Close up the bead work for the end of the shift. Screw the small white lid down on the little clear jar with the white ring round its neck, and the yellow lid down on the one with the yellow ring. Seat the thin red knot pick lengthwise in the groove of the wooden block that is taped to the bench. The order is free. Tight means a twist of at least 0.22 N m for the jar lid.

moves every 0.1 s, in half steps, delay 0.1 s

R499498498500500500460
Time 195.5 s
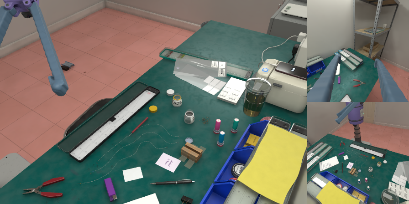C541 R415607376510550414401508494190e372452460

R508504507505500497460
R519512520511498495460
R532524533519498493460
R548538548528496488460
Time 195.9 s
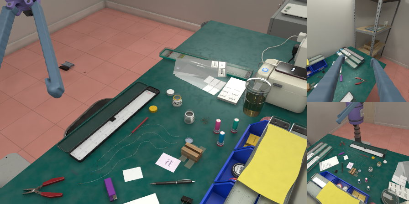C541 R418610379512554417401511493139e371451460

R560544557533494490460
R564546562535490494460
R568548565532484497464
R568550565530480501500
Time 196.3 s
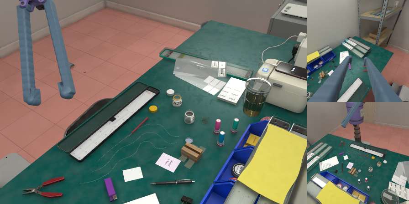C541 R431620392518570431402518492061e368447457

R567550567526478503500
R566550566522478505500
R568550565518476505500
R568548565513474505500
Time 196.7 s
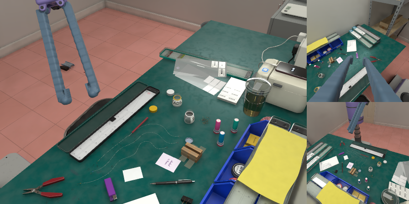C541 R444630405524580444403517482056e371449456

R566548566509474505500
R568548565504474504500
R568548565500474504500
R568548565498474505500
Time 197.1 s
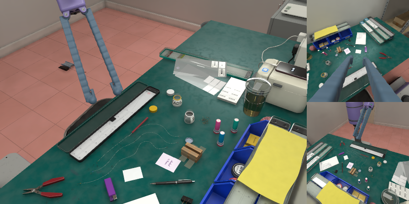C541 R461642421529584454408512464056e378457459

R570548564497474504500
R570548564496474502500
R568546565496474502500
R568546565496476502500
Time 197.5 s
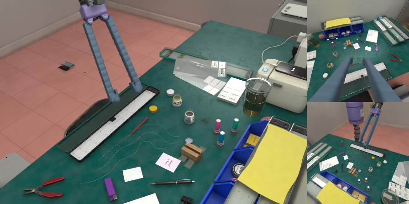C541 R476654436533584456415506448056e387470468

R569546562497476499500
R569548562497476499500
R562548558496476500500
R554552551496478500500
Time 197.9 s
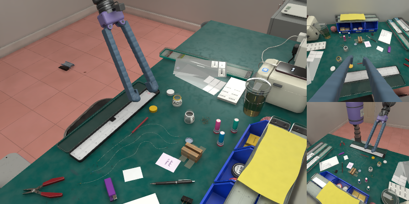C541 R490665450537583459425501434056e393484475

R539546534499484498500
R519536515501492497500
R506522504
R503510501
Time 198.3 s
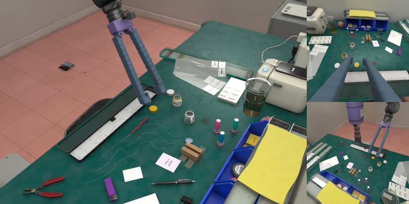C541 R497675456540583460430499428056e398496480

hold
hold
hold
hold
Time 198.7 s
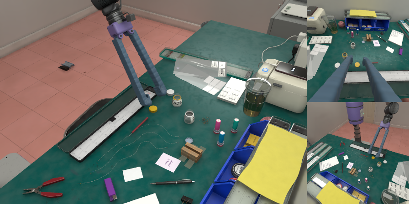C541 R498676457541582461431500428056e399497480

hold
hold
R498494496
hold
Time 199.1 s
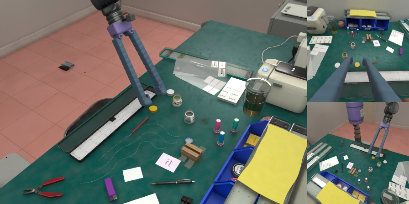C541 R498676457541583461431500428056e399497480

hold
hold
R497498499500500500490
R499510498
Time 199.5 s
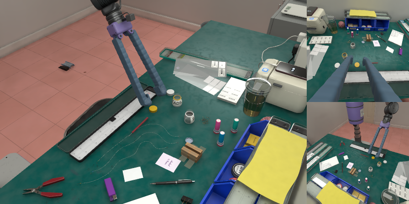C541 R497675456541583461431500428054e398497480

R501524497
R502540495
R500548496500498500500
R501538497
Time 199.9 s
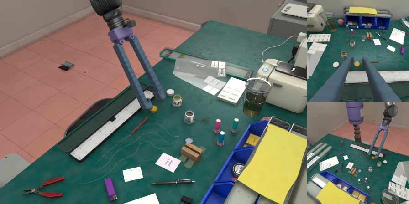C541 R497682456540583461431500428046e400501480

R499524498
R500508500
R497502499
hold
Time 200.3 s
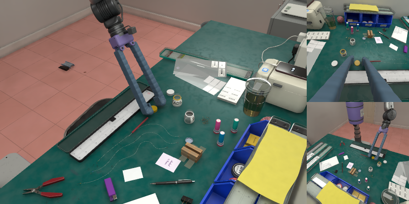C541 R498687456541583461431500427046e402507480

hold
hold
R500498500
R501500502500502500500
